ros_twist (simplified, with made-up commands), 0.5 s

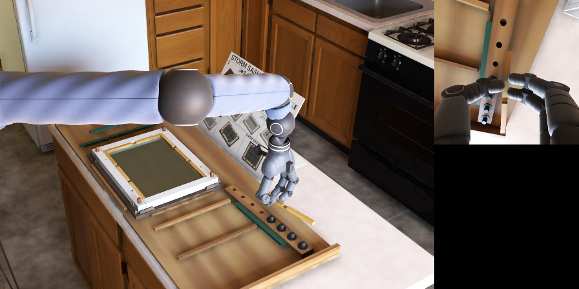R 861 -501 76, 1 0 -100, 98 18 1, 5, tips 0 -15 159, 15 12 160, -15 12 161. Base. Camera -61 -1521 1150, 48 69 -54, 82 -57 1

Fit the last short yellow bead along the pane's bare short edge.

twist: {linear: {x: -0.142, y: 0.181, z: -0.001}, angular: {x: 0.02, y: -0.02, z: 0.67}}
gripper: {position: 0.000}
thumb: {thumb_x: 0.000, thumb_y: 0.000, thumb_z: 0.000}
index: {index_x: 0.000, index_y: 0.000, index_z: 0.000}
middle: {middle_x: 0.000, middle_y: 0.000, middle_z: 0.000}
cmd_vel: {linear: {x: 0.000, y: 0.000}, angular: {z: 0.000}}
